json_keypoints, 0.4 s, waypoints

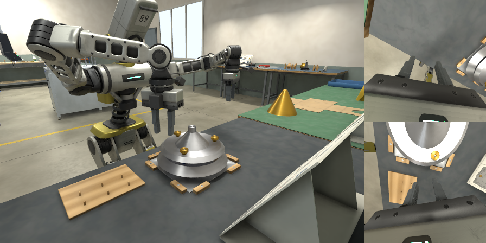R 492 -165 1001, 0 0 -100, 94 34 0, 35. L 420 340 1002, 0 0 -100, 21 -98 0, 52. Base. Camera 911 -529 1224, -65 69 -34, 73 68 -1
{"right": {"points": [491.7, -164.9, 1121.1, 466.0, -173.9, 1001.0, 518.2, -155.3, 1001.2]}, "left": {"points": [420.0, 340.0, 1121.7, 427.6, 304.7, 1001.7, 412.4, 374.9, 1001.6]}, "base": [0.0, 0.0, 0.000]}

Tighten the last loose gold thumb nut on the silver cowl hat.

{"right": {"points": [459.9, -246.1, 1142.6, 433.7, -255.4, 1022.6, 485.8, -236.7, 1022.5]}, "left": {"points": [419.7, 339.7, 1122.1, 427.4, 304.5, 1002.1, 412.2, 374.7, 1002.1]}, "base": [-0.2, 0.0, 0.000]}
